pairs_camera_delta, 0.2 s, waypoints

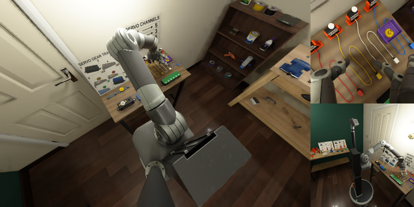R -2 -406 1026, 8 10 99, 99 7 -9, 71, tips 0 -48 176, 30 124 157, 0 46 178, -30 124 157. Base. Camera 821, 0 -45 -89

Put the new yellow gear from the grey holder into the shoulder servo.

position x=-40 y=+32 z=-17 rotation rx=+0.5 ry=+0.7 rz=+1.3 grip=+1 thumb thumb_x=+0 thumb_y=-1 thumb_z=+0 index index_x=+0 index_y=+0 index_z=+0 middle middle_x=+0 middle_y=+0 middle_z=+0 ring ring_x=+0 ring_y=+0 ring_z=+0 | base forward=+0 left=+0 turn_left=+0.0
